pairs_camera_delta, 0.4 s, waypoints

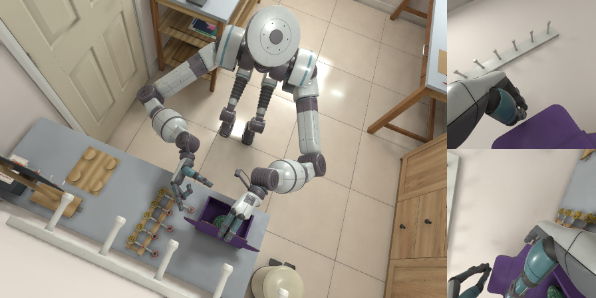R -114 183 1085, 61 67 -42, -77 62 -14, 86, tips 21 -14 152, 21 130 153, 9 55 93. L 3 291 948, -52 85 11, 16 -3 99, 0, tips 20 -50 153, 30 -65 155, 6 -64 154. Base. Camera 1285, 12 -39 -91

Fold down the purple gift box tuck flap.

R: position x=+0 y=-2 z=-1 rotation rx=-0.1 ry=-0.1 rz=+0.0 grip=+1 thumb thumb_x=+0 thumb_y=+0 thumb_z=+0 index index_x=+0 index_y=+0 index_z=+0 middle middle_x=+0 middle_y=+0 middle_z=-2 | L: position x=-1 y=+4 z=+9 rotation rx=-0.2 ry=-0.3 rz=-0.8 thumb thumb_x=+1 thumb_y=-1 thumb_z=-1 index index_x=+0 index_y=+2 index_z=-1 middle middle_x=+0 middle_y=+0 middle_z=+1 | base forward=+1 left=+0 turn_left=+0.0
